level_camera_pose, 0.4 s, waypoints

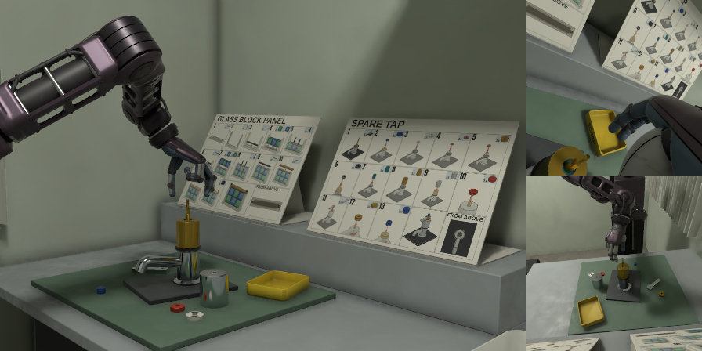R -153 180 1271, 0 100 0, 98 0 18, 58, tips 13 4 105, 20 74 105, 5 75 105, -8 34 55, -18 33 50. Camera 1202, 0 11 99, 100 -1 0
R462545568500600500598500518058t500500500i500500500m500500500r500500500l500500500

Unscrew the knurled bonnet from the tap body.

R460545571500600500598500518058
